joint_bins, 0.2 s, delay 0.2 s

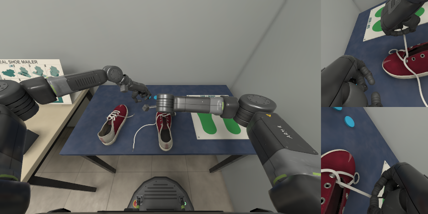R joints 79 20 -91 103 37 -103 79, 485 -79 107, -3 -34 -94, 100 -10 1, 0, tips 17 39 107, 19 51 108, 7 43 68, -10 41 61, -21 41 55. L joints 94 39 -100 86 110 -47 -22, 535 102 152, -8 -4 -100, -47 88 0, 6, tips 17 -32 106, 18 -62 108, 6 -43 74, -10 -40 66, -22 -39 59. Torso joints 275. Base. Head 0 46. Camera 101 1 602, 66 0 -76, 0 -100 0

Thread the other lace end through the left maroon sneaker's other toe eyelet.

130 131 128 131 130 127 128 0 128 128 128 128 128 128 128 128 128 128 128 128 128 128 128 128 128 128 128 128 128 128 16 128 128 128 128 128 128 128 128 128 128 128 128 128 128 128 128 128 128 128 128 128
